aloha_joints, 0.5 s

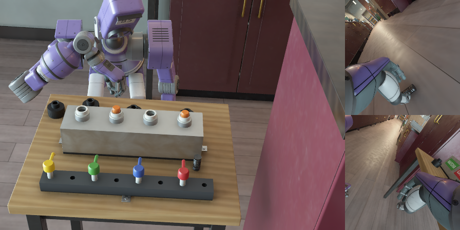R joints 133 29 -45 121 92 -95 25, 473 1 770, 0 1 -100, 41 91 1, 5, tips 15 37 124, 24 57 125, 6 57 125, -10 40 66. L joints 19 12 -12 66 -41 -53 120, 195 337 52, -14 3 -99, -23 -97 0, 37, tips 15 -21 124, 23 -73 125, 6 -74 125, -10 -40 65. Torso joints 16. Base. Camera 1871 30 1789, -77 11 -63, 9 99 5
[0.332, 0.215, -0.209, 1.156, -0.713, -0.930, 2.098, 0.39, 0.015, -0.021, 0.124, 0.023, -0.073, 0.125, 0.006, -0.074, 0.125, -0.010, -0.040, 0.065, 2.323, 0.498, -0.790, 2.104, 1.610, -1.655, 0.432, 0.06, 0.015, 0.037, 0.124, 0.024, 0.057, 0.125, 0.006, 0.057, 0.125, -0.010, 0.040, 0.066, 0.016, 0.000, 0.000, 0.000]

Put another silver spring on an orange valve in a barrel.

[0.460, 0.196, -0.261, 0.886, -0.778, -0.836, 2.239, 0.42, 0.015, -0.019, 0.125, 0.023, -0.074, 0.126, 0.006, -0.075, 0.126, -0.010, -0.040, 0.066, 2.323, 0.498, -0.790, 2.104, 1.610, -1.655, 0.432, 0.06, 0.015, 0.036, 0.124, 0.024, 0.057, 0.125, 0.006, 0.057, 0.125, -0.010, 0.040, 0.066, 0.016, 0.000, 0.000, 0.000]
